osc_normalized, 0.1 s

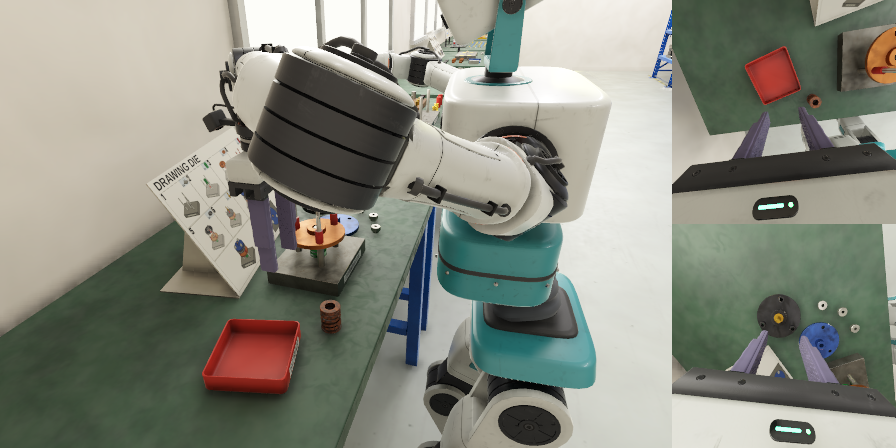R 509 -364 1006, 0 1 -100, -83 56 1, 60. L 365 239 1066, 0 0 -100, -6 -100 0, 54. Base. Camera 112 724 1394, 28 -84 -47, -96 -29 -5

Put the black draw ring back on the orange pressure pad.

[0.008, -0.029, -0.106, 0.001, -0.002, 0.008, 0.07, 0.000, 0.000, 0.000, 0.000, 0.000, 0.000, 0.15, 0.000, 0.000, 0.000]
